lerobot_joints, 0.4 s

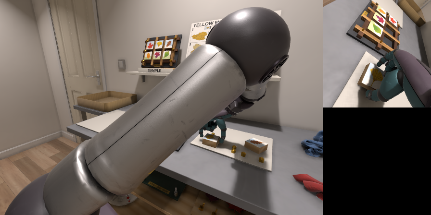R joints 37 50 44 70 5 76 -101, 584 -15 856, 0 0 -100, -10 100 0, 44, tips 15 6 124, 15 87 126, 7 43 74, -10 40 66, -21 39 59. Torso joints 530. Base. Camera 46 -220 1153, 71 64 -30, 67 -75 -1
{"j1.pos": 36.9, "j2.pos": 50.2, "j3.pos": 43.6, "j4.pos": 69.7, "j5.pos": 4.8, "j6.pos": 75.9, "j7.pos": -100.7, "grip.pos": 46, "thumb_x.pos": 14.6, "thumb_y.pos": 6.0, "thumb_z.pos": 124.5, "index_x.pos": 14.9, "index_y.pos": 87.2, "index_z.pos": 125.6, "middle_x.pos": 6.6, "middle_y.pos": 43.0, "middle_z.pos": 73.7, "ring_x.pos": -9.9, "ring_y.pos": 40.0, "ring_z.pos": 66.1, "little_x.pos": -21.1, "little_y.pos": 39.3, "little_z.pos": 59.3, "t1.pos": 529.6, "forward.pos": 0.0, "left.pos": 0.0, "turn_left.pos": 0.0}

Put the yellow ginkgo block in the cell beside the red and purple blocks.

{"j1.pos": 36.9, "j2.pos": 50.2, "j3.pos": 43.6, "j4.pos": 69.7, "j5.pos": 4.8, "j6.pos": 75.9, "j7.pos": -100.7, "grip.pos": 36, "thumb_x.pos": 14.6, "thumb_y.pos": 12.0, "thumb_z.pos": 124.5, "index_x.pos": 14.9, "index_y.pos": 81.1, "index_z.pos": 125.6, "middle_x.pos": 6.6, "middle_y.pos": 43.0, "middle_z.pos": 73.8, "ring_x.pos": -9.9, "ring_y.pos": 39.9, "ring_z.pos": 65.6, "little_x.pos": -20.8, "little_y.pos": 39.4, "little_z.pos": 59.4, "t1.pos": 529.6, "forward.pos": -0.1, "left.pos": 0.1, "turn_left.pos": 0.0}
